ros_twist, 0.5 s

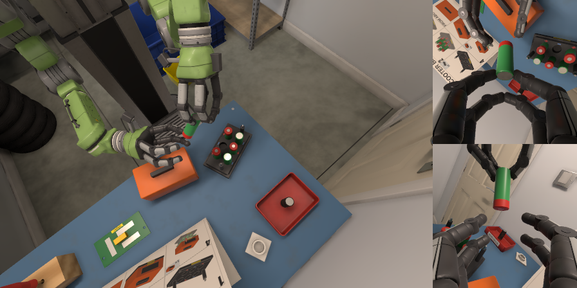R 529 -19 192, 70 71 10, 56 -63 54, 50, tips 18 -33 146, 18 32 146, -18 32 146, -18 -32 146. L 545 57 272, 49 -36 -79, -34 75 -56, 18, tips 18 17 145, 18 -18 145, -18 -5 140, -18 5 141. Base. Camera 754 -31 675, -32 17 -93, 61 79 -7

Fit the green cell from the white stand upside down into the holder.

right_twist: {linear: {x: 0.038, y: -0.079, z: -0.027}, angular: {x: -0.54, y: -0.12, z: 0.17}}
right_gripper: {position: 0.056}
right_thumb: {thumb_x: 0.000, thumb_y: 0.000, thumb_z: 0.000}
right_index: {index_x: 0.000, index_y: 0.000, index_z: 0.000}
right_middle: {middle_x: 0.000, middle_y: 0.000, middle_z: 0.000}
right_ring: {ring_x: 0.000, ring_y: 0.000, ring_z: 0.000}
left_twist: {linear: {x: -0.026, y: 0.043, z: -0.076}, angular: {x: 0.47, y: -0.22, z: -0.54}}
left_gripper: {position: 0.004}
left_thumb: {thumb_x: 0.000, thumb_y: 0.000, thumb_z: 0.000}
left_index: {index_x: 0.000, index_y: 0.000, index_z: 0.000}
left_middle: {middle_x: 0.000, middle_y: 0.000, middle_z: 0.000}
left_ring: {ring_x: 0.000, ring_y: 0.000, ring_z: 0.000}
cmd_vel: {linear: {x: 0.000, y: 0.000}, angular: {z: 0.000}}
